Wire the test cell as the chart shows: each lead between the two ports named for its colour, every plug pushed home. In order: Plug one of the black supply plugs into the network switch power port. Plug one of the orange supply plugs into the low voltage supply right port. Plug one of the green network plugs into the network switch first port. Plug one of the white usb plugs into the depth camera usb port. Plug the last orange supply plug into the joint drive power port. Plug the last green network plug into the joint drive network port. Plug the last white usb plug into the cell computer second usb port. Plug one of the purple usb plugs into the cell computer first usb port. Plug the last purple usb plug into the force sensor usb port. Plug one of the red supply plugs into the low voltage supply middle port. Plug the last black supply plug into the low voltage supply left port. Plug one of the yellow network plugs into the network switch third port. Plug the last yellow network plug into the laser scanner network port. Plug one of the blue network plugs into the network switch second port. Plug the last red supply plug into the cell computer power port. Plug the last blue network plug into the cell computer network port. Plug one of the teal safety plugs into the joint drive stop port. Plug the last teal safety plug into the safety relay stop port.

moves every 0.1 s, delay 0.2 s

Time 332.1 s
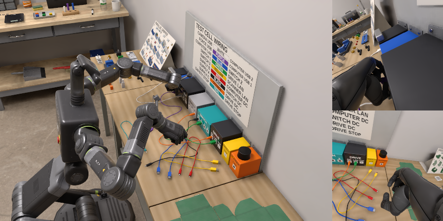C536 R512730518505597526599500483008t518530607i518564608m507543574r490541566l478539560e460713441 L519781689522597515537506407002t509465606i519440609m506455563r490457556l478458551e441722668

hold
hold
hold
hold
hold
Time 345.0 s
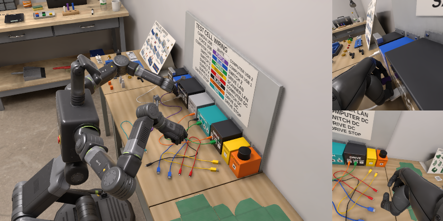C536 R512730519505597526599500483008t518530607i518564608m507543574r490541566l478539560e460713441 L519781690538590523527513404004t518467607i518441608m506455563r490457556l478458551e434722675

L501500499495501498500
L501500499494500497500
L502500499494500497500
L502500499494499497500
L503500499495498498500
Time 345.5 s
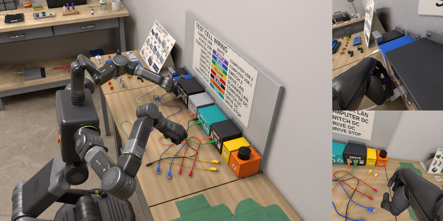C536 R512730519505597526599500483008t518530607i518564608m507543574r490541566l478539560e460713441 L519782689540590517527506404004t518467607i518441608m506455563r490457556l478458551e433722677

L503500499496498498500
L503499499497499499500
L502499499498500499500
hold
hold
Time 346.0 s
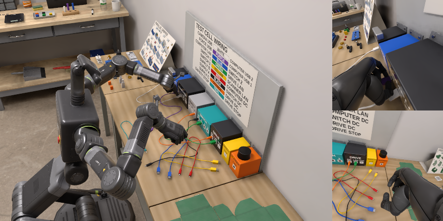C536 R512730519505597526599500483008t518530607i518564608m507543574r490541566l478539560e460713441 L519782689542590512530498405004t517467607i518441608m506455563r490457556l478458551e432723678

L503500499
L503500499501500500500
hold
L503500499502501501500
L503501499503501501500
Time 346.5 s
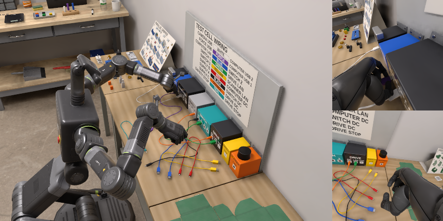C536 R512730519505597526599500483008t518530607i518564608m507543574r490541566l478539560e460713441 L519782689542590512531498405004t517467607i518441608m506455563r490457556l478458551e432723677

L503500499e506497495
L503500499502500500500
L503499499502500501500
L504498499503501501500
hold
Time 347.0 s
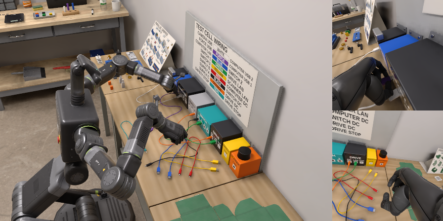C536 R512730519505597526599500483008t518530607i518564608m507543574r490541566l478539560e460712441 L519782689541590515530502405004t517467607i518441608m506455563r490457556l478458551e433722676

L504499499502501500500
L504500499502500500500
hold
L504501500
hold
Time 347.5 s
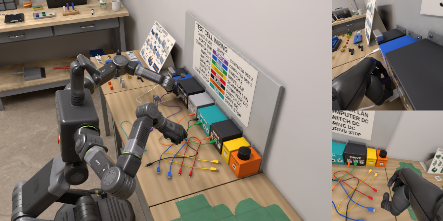C536 R512730519505597526599500483008t518530607i518564608m507543574r490541566l478539560e460713441 L519781690540590518530506405004t516467607i518441608m506455563r490457556l478458551e434722675

L504501500501501500500
hold
hold
hold
hold
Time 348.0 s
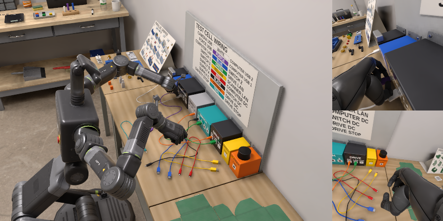C536 R512730518505597526599500483008t518530607i518564608m507543574r490541566l478539560e460713441 L520782690540590519530507405004t516467607i518440608m506455563r490457556l478458551e434722675

hold
hold
hold
hold
hold
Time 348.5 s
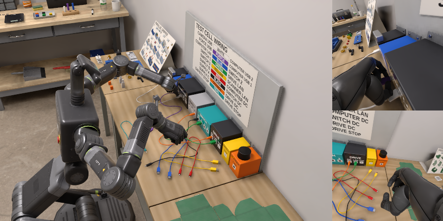C536 R512730518505597526599500483008t518530607i518564608m507543574r490541566l478539560e460713441 L520782690540590519530507405004t516467607i518440608m506455563r490457556l478458551e434722675

hold
hold
hold
hold
hold
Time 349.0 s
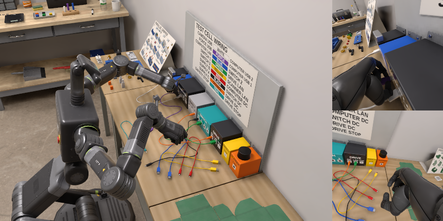C536 R512730518505597526599500483008t518530607i518564608m507543574r490541566l478539560e460713441 L520782690540590519530507405004t516467607i518440608m506455563r490457556l478458551e434722675

hold
L503501499
hold
hold
hold
